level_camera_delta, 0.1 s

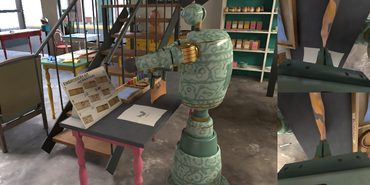R 184 554 1793, -1 100 0, -87 -1 49, 2. L 83 554 1611, -1 100 0, 87 1 -48, 2. Base. Camera 1520, -1 35 94, 100 2 0

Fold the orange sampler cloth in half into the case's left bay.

R485479505501498501503 L488479502500499501503 B500500500
